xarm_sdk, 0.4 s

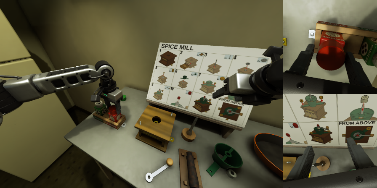R 421 -273 1067, 61 -8 -78, -14 -99 -1, 61. L 461 178 926, 0 0 -100, 43 90 0, 56. Base. Camera 127 8 1269, 81 7 -58, 9 -100 0
right.set_servo_cartesian([420.8, -273.5, 1066.5, -179.3, -38.3, -8.8])
right.set_gripper_position(473)
left.set_servo_cartesian([461.5, 178.2, 926.0, 180.0, 0.2, 154.5])
left.set_gripper_position(435)
base.move(0.0, 0.0, 0.0)

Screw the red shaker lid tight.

right.set_servo_cartesian([420.8, -273.4, 1066.6, -179.3, -38.3, -8.7])
left.set_servo_cartesian([461.3, 178.8, 925.9, 180.0, 0.2, 204.5])
base.move(0.1, -0.1, 0.0)
